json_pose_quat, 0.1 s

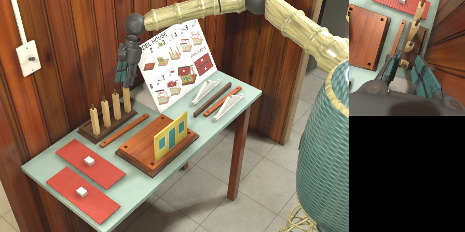R 932 -199 194, 10 35 -93, 96 -28 0, 36. Camera 168 1061 1302, 30 -68 -67, -92 -40 0
{"arm": {"position": [0.932, -0.199, 0.194], "rotation": [0.110, -0.786, -0.591, -0.147], "gripper": 0.036}}

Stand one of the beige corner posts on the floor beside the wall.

{"arm": {"position": [0.932, -0.198, 0.181]}}
